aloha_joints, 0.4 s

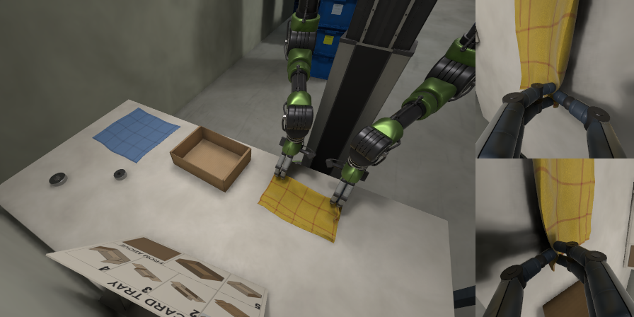R joints -25 -11 92 4 -90 25, 406 -91 42, 51 1 -86, 86 1 51, 0, tips 0 -6 143, 12 7 145, -12 6 145. L joints -22 -12 93 4 -90 22, 406 113 42, 51 0 -86, -86 -1 -51, 0, tips 0 6 142, 12 -6 145, -12 -7 144. Torso joints 792. Base. Camera 892 56 693, -54 -38 -76, -56 83 -2
[-0.376, -0.210, 1.629, 0.063, -1.563, 0.377, 0.00, 0.000, 0.006, 0.142, 0.012, -0.006, 0.145, -0.012, -0.007, 0.144, -0.444, -0.187, 1.608, 0.069, -1.564, 0.430, 0.00, 0.000, -0.006, 0.143, 0.012, 0.007, 0.145, -0.012, 0.006, 0.145, 0.792, 0.000, 0.000, 0.000]

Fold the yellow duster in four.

[-0.404, -0.249, 1.623, 0.071, -1.530, 0.402, 0.00, 0.000, 0.000, 0.140, 0.012, -0.002, 0.143, -0.012, -0.002, 0.142, -0.479, -0.227, 1.603, 0.075, -1.525, 0.462, 0.00, 0.000, 0.001, 0.140, 0.012, 0.001, 0.143, -0.012, 0.000, 0.143, 0.792, 0.000, 0.000, 0.000]
